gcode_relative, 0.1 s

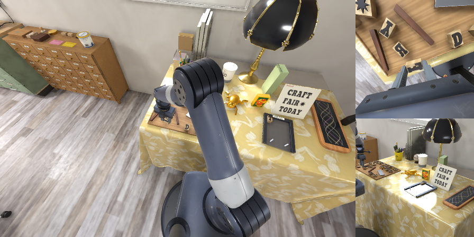R 421 360 71, 0 0 -100, -14 -99 0, 41. Base. Camera 9 174 751, 54 15 -83, 26 -96 0

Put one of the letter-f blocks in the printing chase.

G91 G1 X6.5 Y-18.2 Z1.9 A0.1 B-0.1 C2.2 S34.9
